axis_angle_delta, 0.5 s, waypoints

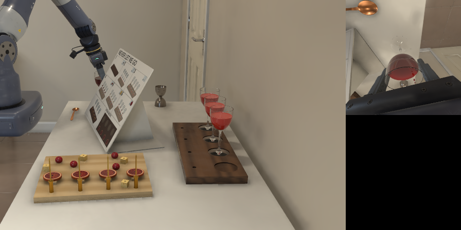R 363 420 937, 30 8 -95, -24 97 1, 68. Base. Camera 500 -1331 1348, 9 95 -31, 100 -8 3

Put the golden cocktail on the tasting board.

position: -0.9 -0.3 2.0; rotation: 0.80 -0.54 -0.28 0.1; gripper: 5.5
base: 0.0 0.0 0.0
